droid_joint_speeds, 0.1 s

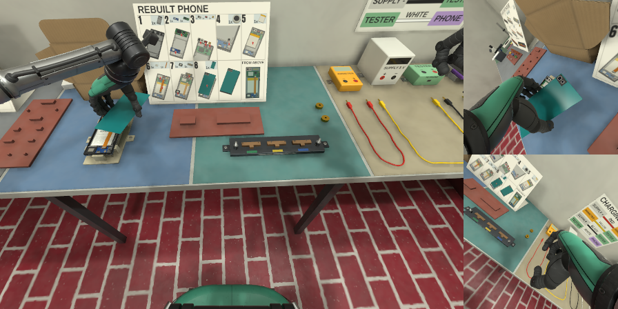R joints 134 95 -103 122 -91 76 -161, 434 -358 291, -1 0 -100, 98 17 -1, 24, tips 17 20 106, 16 73 108, 6 44 74, -10 40 66, -21 39 59. L joints 88 42 -86 84 48 -103 112, 587 299 108, -2 3 -100, -29 -96 -2, 71, tips 15 -4 124, 21 -91 126, 4 -90 125, -13 -90 121, -28 -87 109. Torso joints 232. Base. Head 0 45. Camera 140 0 495, 60 0 -80, 0 -100 0

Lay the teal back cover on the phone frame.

[0.00, 0.00, 0.01, 0.00, 0.00, 0.01, 0.00, 0.75, 0.000, 0.000, 0.000, 0.000, 0.000, 0.000, 0.000, 0.000, 0.000, 0.000, 0.000, 0.000, 0.000, 0.000, 0.000, -0.05, 0.18, 0.01, -0.23, 0.10, -0.10, 0.25, 0.42, 0.000, 0.000, 0.000, 0.000, 0.000, 0.000, 0.000, 0.000, 0.000, 0.000, 0.000, 0.000, 0.000, 0.000, 0.000, -0.001, 0.000, 0.000, 0.00, 0.00, 0.00]
